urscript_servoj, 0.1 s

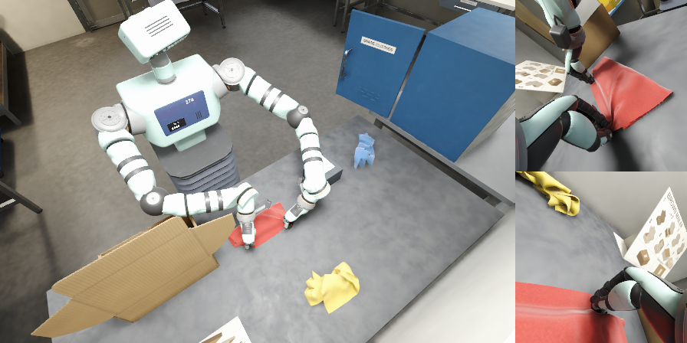R joints 70 15 -76 73 70 -113 148, 531 -16 13, 1 -1 -100, 80 -60 1, 0, tips 12 38 105, 18 42 106, 3 38 105. L joints 61 41 -61 62 126 -70 -49, 548 154 12, 0 0 -100, -8 100 0, 3, tips 14 -34 103, 18 -49 105, 4 -49 104. Torso joints 295. Base. Camera 884 -138 925, -54 28 -79, 54 84 -7
servoj([1.2279, 0.2569, -1.3286, 1.2655, 1.2190, -1.9764, 2.5826]) # right
rq_move(255) # right
set_thumb([0.012, 0.038, 0.105]) # right
set_index([0.018, 0.042, 0.106]) # right
set_middle([0.003, 0.038, 0.105]) # right
servoj([1.0578, 0.7173, -1.0713, 1.0873, 2.2005, -1.2187, -0.8520]) # left
rq_move(246) # left
set_thumb([0.014, -0.034, 0.103]) # left
set_index([0.018, -0.049, 0.105]) # left
set_middle([0.004, -0.049, 0.104]) # left
set_torso([0.295])
set_base([0.000, 0.000, 0.0000])

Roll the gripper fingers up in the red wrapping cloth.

servoj([1.2296, 0.2587, -1.3264, 1.2671, 1.2216, -1.9791, 2.5817]) # right
rq_move(254) # right
set_thumb([0.013, 0.048, 0.102]) # right
set_index([0.017, 0.034, 0.103]) # right
set_middle([0.004, 0.036, 0.104]) # right
servoj([1.0579, 0.7171, -1.0713, 1.0863, 2.2006, -1.2192, -0.8524]) # left
rq_move(253) # left
set_thumb([0.014, -0.035, 0.102]) # left
set_index([0.018, -0.047, 0.104]) # left
